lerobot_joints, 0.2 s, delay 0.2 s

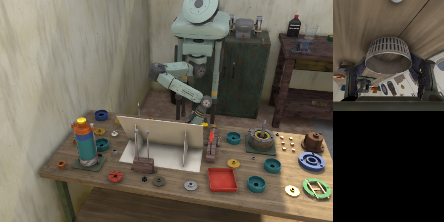R joints 43 104 -107 130 -107 93 -33, 635 8 25, 25 -43 -87, 87 50 0, 95. Torso joints 619. Base. Camera 2135 210 1142, -83 -18 -53, -21 98 0
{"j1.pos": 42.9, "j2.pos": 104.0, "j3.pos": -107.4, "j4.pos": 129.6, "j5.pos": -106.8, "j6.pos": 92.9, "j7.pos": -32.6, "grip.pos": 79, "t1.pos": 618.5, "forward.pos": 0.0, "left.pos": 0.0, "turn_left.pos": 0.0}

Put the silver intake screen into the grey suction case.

{"j1.pos": 44.6, "j2.pos": 105.7, "j3.pos": -105.1, "j4.pos": 130.4, "j5.pos": -104.8, "j6.pos": 93.1, "j7.pos": -34.0, "grip.pos": 77, "t1.pos": 618.6, "forward.pos": 0.1, "left.pos": 0.1, "turn_left.pos": 0.0}
